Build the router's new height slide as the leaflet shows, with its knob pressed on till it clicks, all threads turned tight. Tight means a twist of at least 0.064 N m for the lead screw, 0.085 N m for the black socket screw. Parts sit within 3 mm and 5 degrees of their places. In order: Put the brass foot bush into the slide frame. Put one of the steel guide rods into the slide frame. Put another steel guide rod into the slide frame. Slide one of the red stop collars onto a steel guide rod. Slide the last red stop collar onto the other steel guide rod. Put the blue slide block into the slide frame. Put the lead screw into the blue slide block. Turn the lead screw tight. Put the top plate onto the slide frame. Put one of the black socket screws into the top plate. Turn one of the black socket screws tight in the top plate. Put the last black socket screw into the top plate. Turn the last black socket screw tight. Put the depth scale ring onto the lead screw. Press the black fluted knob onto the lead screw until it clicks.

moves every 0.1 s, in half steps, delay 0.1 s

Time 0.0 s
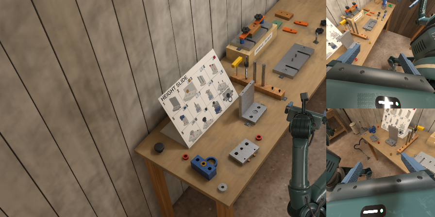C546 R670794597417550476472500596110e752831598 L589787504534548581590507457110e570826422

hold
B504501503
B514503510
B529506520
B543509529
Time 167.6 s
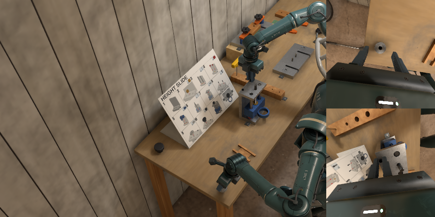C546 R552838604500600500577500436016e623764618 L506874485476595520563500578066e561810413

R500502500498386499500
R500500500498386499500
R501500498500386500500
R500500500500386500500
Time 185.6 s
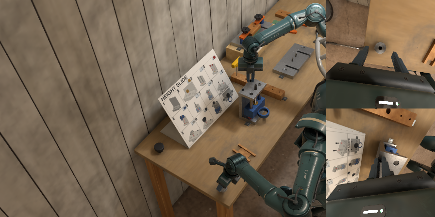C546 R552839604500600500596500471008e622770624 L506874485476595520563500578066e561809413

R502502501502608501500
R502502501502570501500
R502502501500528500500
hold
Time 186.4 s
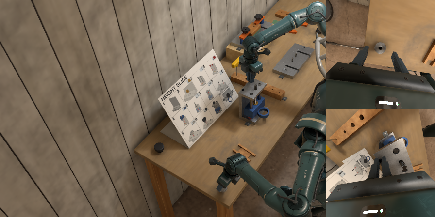C546 R552839604500600501561501421013e622767621 L506875485476595520563500578066e561809413

R498498499498384499500
R498498499500382500500
R500500500500382500500
R500500500498384499500
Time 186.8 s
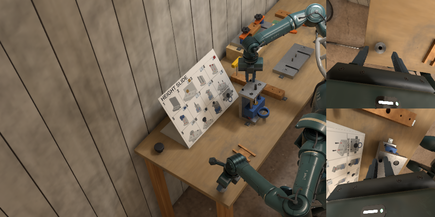C546 R552839604500600500600500492018e622772625 L506875485476595520563500578066e561810413

R500500500498384499500
R500500500498384499500
R500500500500384500500e500516508
R500500500500384500500
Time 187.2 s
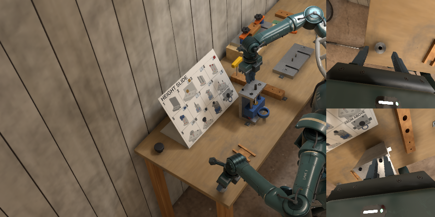C546 R552839604500600500572500569018e622778628 L506874485476595520563500578066e561810413

R500500500498384499500
R500500500498382499500
R500500500498384499500
R501500498498384499500e498514506
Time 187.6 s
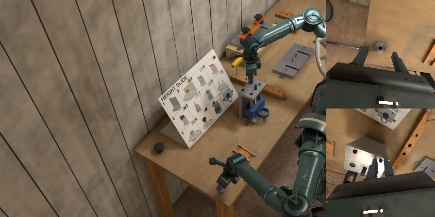C546 R552839604500600500498500600018e622782630 L506875485476595520563500578066e561810413

R498500499498384499500
R500500500500384500500
R500500500500382500500
R500500500498384499500
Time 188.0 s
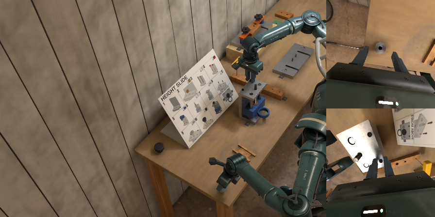C546 R552839604500600500424500565018e621785631 L506874485476595520563500578066e561810413

R500500500498384499500
R500500500498384499500e497508501
R500500500500384500500
R500500500500382500500
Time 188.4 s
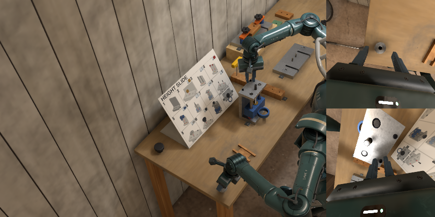C546 R552839604500600500401500488018e621788632 L506875485476595520563500578066e561810413

R500500500498382499500
R500500500498384499500
R500500500500384500500
R500500500500382500500
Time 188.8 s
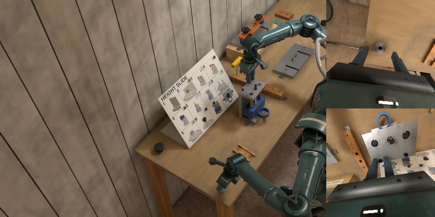C546 R552839604500600500442500418018e620791633 L506875485476595520563500578066e561810413

R500498500500398500482
R500500500500478500500e500498500
R500500500500562500500
R499502497500608500500
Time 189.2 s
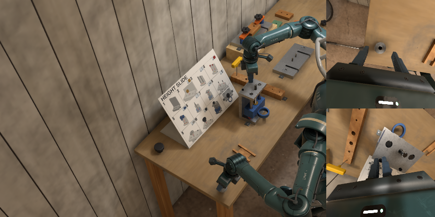C546 R552839604500600501502501400010e620793633 L506875485476595520563500578066e561810413

R499502497500616500500
R499502497500616500500e503484497
R499502497500616500500
R499502497500616500500
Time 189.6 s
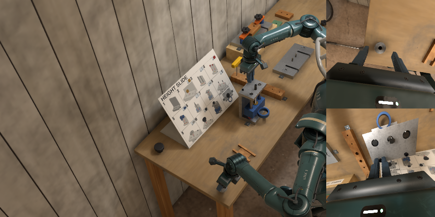C546 R552839604500600500427500432008e621791633 L506874485476595520563500578066e561809413

R499502497502616501500
R499502497502616501500
R499502497500616500500e504482495
R499502497499616502500
